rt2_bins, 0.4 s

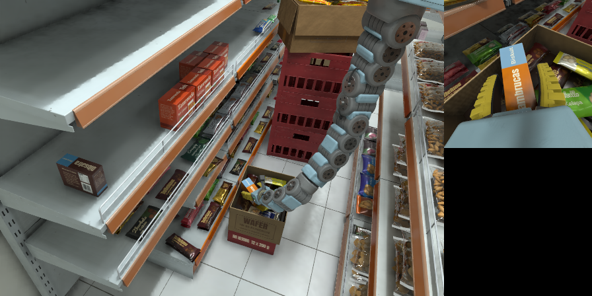R 388 192 270, 81 -25 -54, -17 -97 19, 67. Base. Camera -321 1034 1411, 58 -52 -63, -64 -77 4

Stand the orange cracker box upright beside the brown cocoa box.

0 130 127 123 128 128 128 70 128 128 128
